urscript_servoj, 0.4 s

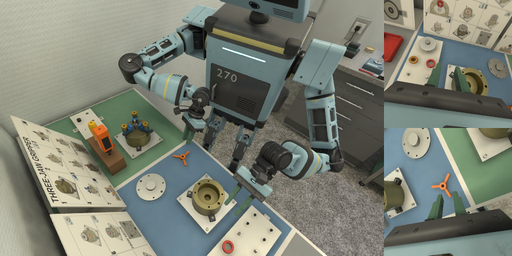R joints 86 28 -104 132 47 -93 -42, 330 -92 86, 39 -4 -92, -48 -86 -16, 24. L joints 35 35 -29 119 -154 73 27, 522 206 151, 74 -21 -64, -27 -96 0, 32. Torso joints 509. Base. Camera 814 197 771, -60 -33 -73, -53 84 5
servoj([1.5036, 0.4851, -1.8084, 2.3020, 0.8120, -1.6233, -0.7322]) # right
rq_move(200) # right
servoj([0.6042, 0.6166, -0.5028, 2.0851, -2.6961, 1.2755, 0.4714]) # left
rq_move(182) # left
set_torso([0.509])
set_base([0.000, 0.000, 0.0000])

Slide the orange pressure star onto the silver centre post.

servoj([1.5218, 0.3886, -1.9550, 2.2441, 0.7291, -1.5611, -1.0084]) # right
set_base([0.000, 0.000, -0.0001])
